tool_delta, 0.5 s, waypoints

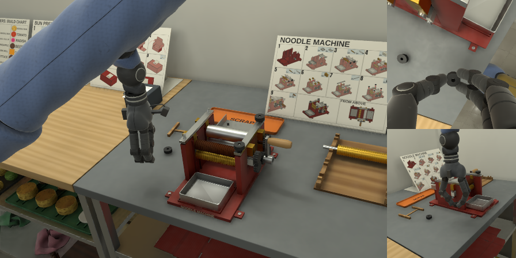R -208 651 945, -1 100 0, -14 0 -99, 17, tips 0 -20 175, 15 19 177, -15 19 177. Base. Camera 760, -6 52 85, 99 11 0

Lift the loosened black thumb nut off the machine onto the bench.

R484502563500500589485t500518492i500486495m500486495
